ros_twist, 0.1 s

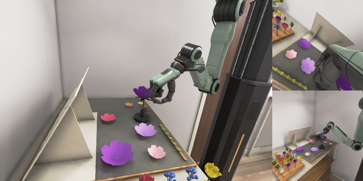R 380 274 163, -1 1 -100, 93 38 0, 0, tips 22 41 128, 25 66 131, 8 52 85, -13 49 75. Base. Camera 437 836 391, 9 -95 -31, -99 -13 9

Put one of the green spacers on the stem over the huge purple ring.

twist: {linear: {x: 0.119, y: -0.163, z: 0.109}, angular: {x: 0.00, y: 0.00, z: 0.00}}
gripper: {position: 0.000}
thumb: {thumb_x: 0.000, thumb_y: 0.000, thumb_z: 0.000}
index: {index_x: 0.000, index_y: 0.000, index_z: 0.000}
middle: {middle_x: 0.000, middle_y: 0.000, middle_z: 0.000}
ring: {ring_x: 0.000, ring_y: 0.000, ring_z: 0.000}
cmd_vel: {linear: {x: 0.000, y: 0.000}, angular: {z: 0.00}}
